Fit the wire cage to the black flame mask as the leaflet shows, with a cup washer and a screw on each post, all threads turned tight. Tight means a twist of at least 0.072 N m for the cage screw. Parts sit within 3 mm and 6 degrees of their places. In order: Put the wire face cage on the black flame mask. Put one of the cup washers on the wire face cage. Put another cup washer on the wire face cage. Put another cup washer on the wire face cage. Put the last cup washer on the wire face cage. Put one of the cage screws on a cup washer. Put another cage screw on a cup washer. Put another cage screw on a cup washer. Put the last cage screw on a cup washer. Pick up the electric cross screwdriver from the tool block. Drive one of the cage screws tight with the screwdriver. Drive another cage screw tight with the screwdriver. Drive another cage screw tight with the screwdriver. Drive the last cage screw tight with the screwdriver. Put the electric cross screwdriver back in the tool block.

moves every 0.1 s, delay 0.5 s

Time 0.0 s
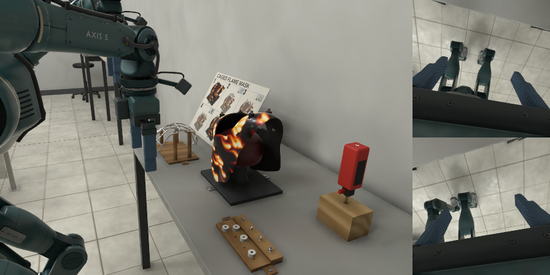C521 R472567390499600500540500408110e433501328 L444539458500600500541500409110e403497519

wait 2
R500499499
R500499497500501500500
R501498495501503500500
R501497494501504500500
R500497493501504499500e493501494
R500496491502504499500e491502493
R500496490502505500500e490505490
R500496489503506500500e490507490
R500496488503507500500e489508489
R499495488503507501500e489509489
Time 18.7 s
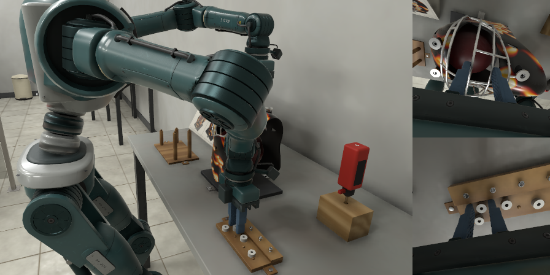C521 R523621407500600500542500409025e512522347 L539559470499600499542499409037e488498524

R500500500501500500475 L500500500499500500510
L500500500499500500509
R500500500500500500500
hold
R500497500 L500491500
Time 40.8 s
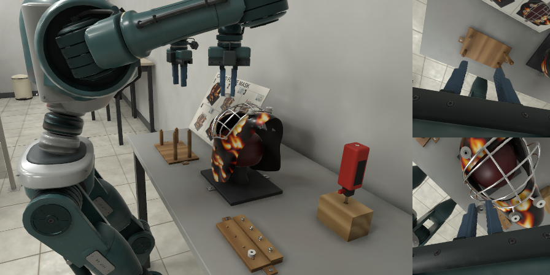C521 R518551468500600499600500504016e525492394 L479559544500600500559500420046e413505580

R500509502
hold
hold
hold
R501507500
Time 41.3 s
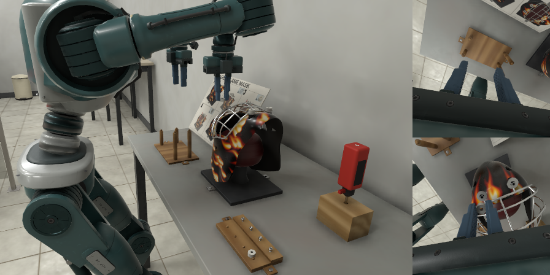C521 R516560483500600499597500525016e525498410 L479559544500600500559500420046e413505580

R501514500
R501515501
R501511501
R500506500
hold
R500500500
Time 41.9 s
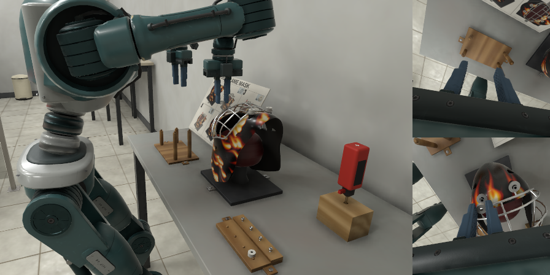C521 R516563483500600500597500526016e525500410 L479559543500600500559500420046e413505580

hold
hold
R500501500
R500502500
R500503500
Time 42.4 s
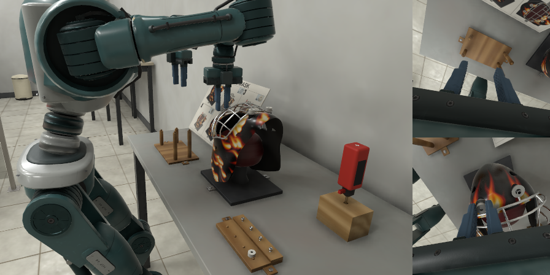C521 R517567484500600500597500526016e526501410 L479559544500600500559500420046e413505580

R500504500
R500504500
R500504500
hold
R500500500
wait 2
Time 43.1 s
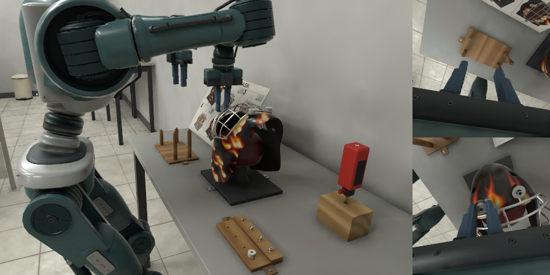C521 R517568484500600500597500526016e526502410 L479559544500600500559500420046e413505580

hold
hold
hold
R500500500500500500510
R500500500500500500509
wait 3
R500495500
R500487499
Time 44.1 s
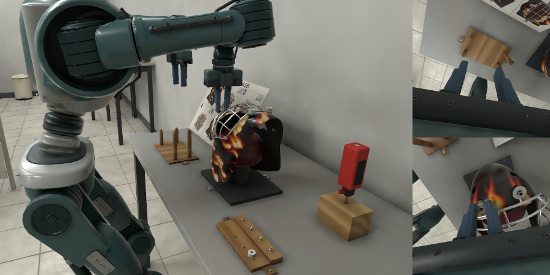C521 R517569484500600500597500526025e526502410 L479559544500600500559500420046e413505580

R501472491500502500500
R502459481500504500500
R504462467501506500500
R506473454500506500500e500485452
R507486446500505500500e498491447
R507494444499505500500e496499444
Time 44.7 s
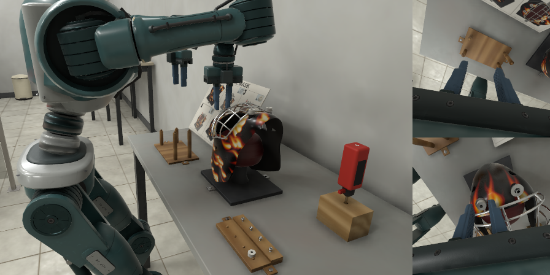C521 R517563482500600500597500525025e526499408 L479559544500600500559500420046e413505580

R507502443499505500500e492503443
R508508444499505501500
R508513444499506501500
R507516445500506500500
R507520446500505500500
